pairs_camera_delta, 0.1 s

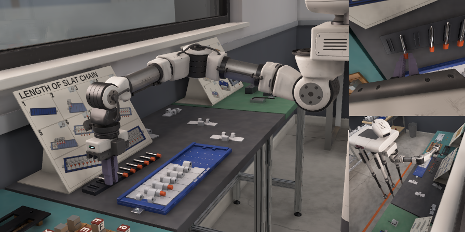R -165 164 1074, 5 96 28, 54 -26 80, 10. Base. Camera 477, -5 -96 -28

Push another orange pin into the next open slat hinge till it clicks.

position x=+11 y=-31 z=-11 grip=-9 | base forward=+0 left=+0 turn_left=+0.0
